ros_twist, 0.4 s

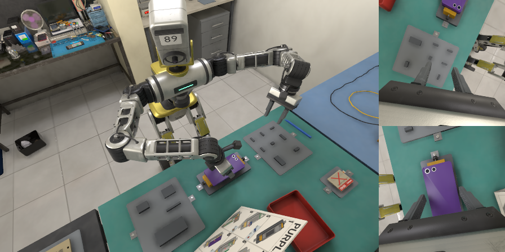R 477 -30 58, -1 37 -93, 100 4 0, 81. L 424 245 140, 7 -30 -95, -97 -23 0, 50. Base. Camera 766 -285 763, -59 25 -76, 47 88 -7

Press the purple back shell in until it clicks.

right_twist: {linear: {x: 0.001, y: 0.014, z: -0.007}, angular: {x: 0.00, y: 0.00, z: 0.00}}
right_gripper: {position: 0.045}
left_twist: {linear: {x: 0.000, y: 0.000, z: 0.000}, angular: {x: 0.00, y: 0.00, z: 0.00}}
left_gripper: {position: 0.050}
cmd_vel: {linear: {x: 0.000, y: 0.000}, angular: {z: 0.000}}
